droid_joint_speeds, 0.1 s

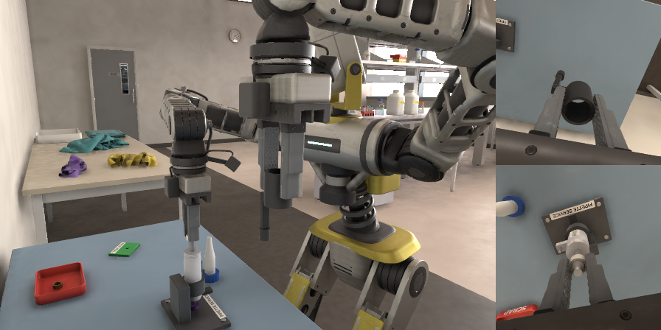R joints 107 17 -101 89 -73 85 -98, 446 -25 941, 0 0 -100, 21 98 0, 19. L joints 136 37 -123 75 -56 98 -159, 484 261 1105, 0 0 -100, 15 99 0, 32. Torso joints 334. Base. Camera 755 553 1208, -60 -77 -20, -79 61 0

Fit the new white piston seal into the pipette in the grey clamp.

[-0.14, 0.01, -0.09, 0.05, -0.13, -0.14, 0.03, 0.92, 0.00, 0.00, 0.00, 0.00, 0.00, 0.00, 0.00, 0.83, 0.000, 0.000, 0.000, 0.00]
